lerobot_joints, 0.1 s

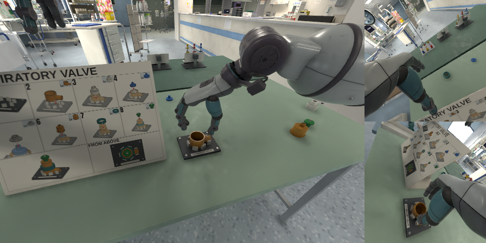R joints 130 68 -81 131 93 -62 10, 585 -161 90, 0 0 -100, 57 82 0, 64, tips 21 16 153, 30 100 155, 5 100 154. L joints 131 39 -50 99 66 -110 46, 769 190 355, 0 1 -100, -100 0 0, 119, tips 21 14 152, 30 -130 154, 6 -130 154. Torso joints 270. Base. Camera 264 -23 381, 76 -21 -62, -27 -96 0
{"right_j1.pos": 129.7, "right_j2.pos": 68.3, "right_j3.pos": -80.9, "right_j4.pos": 131.3, "right_j5.pos": 92.9, "right_j6.pos": -61.6, "right_j7.pos": 9.6, "right_grip.pos": 54, "right_thumb_x.pos": 21.2, "right_thumb_y.pos": 15.7, "right_thumb_z.pos": 153.2, "right_index_x.pos": 29.6, "right_index_y.pos": 100.1, "right_index_z.pos": 154.9, "right_middle_x.pos": 5.4, "right_middle_y.pos": 99.7, "right_middle_z.pos": 154.3, "left_j1.pos": 130.8, "left_j2.pos": 39.0, "left_j3.pos": -49.6, "left_j4.pos": 98.8, "left_j5.pos": 66.2, "left_j6.pos": -110.5, "left_j7.pos": 46.1, "left_grip.pos": 100, "left_thumb_x.pos": 21.4, "left_thumb_y.pos": 13.5, "left_thumb_z.pos": 151.9, "left_index_x.pos": 29.9, "left_index_y.pos": -129.6, "left_index_z.pos": 153.6, "left_middle_x.pos": 5.8, "left_middle_y.pos": -130.1, "left_middle_z.pos": 154.5, "t1.pos": 269.5, "forward.pos": 0.0, "left.pos": 0.0, "turn_left.pos": 0.0}

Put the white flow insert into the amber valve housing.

{"right_j1.pos": 130.3, "right_j2.pos": 68.1, "right_j3.pos": -80.1, "right_j4.pos": 130.8, "right_j5.pos": 94.0, "right_j6.pos": -62.6, "right_j7.pos": 9.5, "right_grip.pos": 54, "right_thumb_x.pos": 21.3, "right_thumb_y.pos": 15.0, "right_thumb_z.pos": 153.3, "right_index_x.pos": 29.6, "right_index_y.pos": 100.0, "right_index_z.pos": 154.9, "right_middle_x.pos": 5.4, "right_middle_y.pos": 99.8, "right_middle_z.pos": 154.3, "left_j1.pos": 130.8, "left_j2.pos": 39.0, "left_j3.pos": -49.6, "left_j4.pos": 98.8, "left_j5.pos": 66.2, "left_j6.pos": -110.4, "left_j7.pos": 46.1, "left_grip.pos": 100, "left_thumb_x.pos": 21.4, "left_thumb_y.pos": 13.5, "left_thumb_z.pos": 151.9, "left_index_x.pos": 29.9, "left_index_y.pos": -129.6, "left_index_z.pos": 153.6, "left_middle_x.pos": 5.8, "left_middle_y.pos": -130.1, "left_middle_z.pos": 154.5, "t1.pos": 269.5, "forward.pos": -0.1, "left.pos": -0.1, "turn_left.pos": 0.0}
